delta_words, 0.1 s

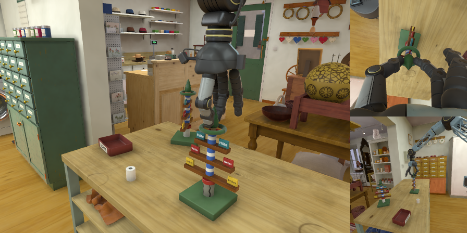R 97 180 559, 0 100 0, 56 0 83, 21, tips 0 -23 176, 30 95 176, 0 21 178, -30 95 176. Camera 431, 0 31 95, 100 -1 0

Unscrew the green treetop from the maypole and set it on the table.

R right 1 near 1 ccw 25 close 15t500515494i500500500m500479492r500500500
